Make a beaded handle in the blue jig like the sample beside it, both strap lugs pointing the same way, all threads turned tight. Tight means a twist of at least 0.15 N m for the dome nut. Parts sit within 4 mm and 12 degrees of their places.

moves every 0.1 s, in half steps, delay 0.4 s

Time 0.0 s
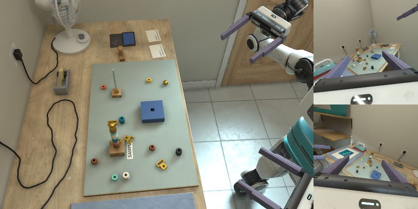C553 R570651424421529446444501583128e619699493 L572682333423507564564506576128e663733260

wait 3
R496500499500498498500
R493502497499498496500e493498497
R491502496499498496500e489498496
R488502494499498496500e487498497
R486502493499496494500e487496497
R486504491498496492500e485494495
R484506492498496492500e482496492
R479506490500496490500e480494494
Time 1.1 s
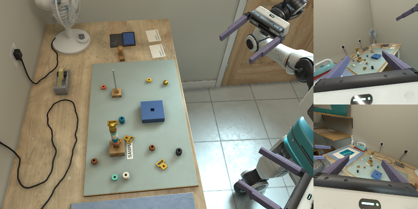C553 R568651423423531444442502582128e617698492 L572682333423507564564506576128e663733260

R477508489500494490500e482492494
R476510487502496489500e478490493
R474512486501496487500e475488491
R472512486501496487500e477484491
R470514485503496487500e478486493
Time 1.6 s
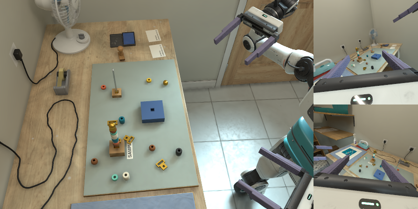C553 R563652420428536441439508579128e613696491 L572682333423507564564506576128e664733260

R470518485505498486500e478486493
R468520485505498486500e480482492
R466522487507498486500e480480492
R467524489509500486500e477480491
R467526491509502486500e479478490
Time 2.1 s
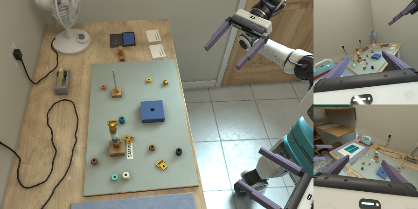C553 R555656416436546439438514577128e606692489 L572682333423507564564506576128e663733260

R466528494509504486500e484478493
R464530496511504485500e484476493
R465532500513504485500e484474493
R468532503513506485500e489474496
R469534509513508487500e494478499
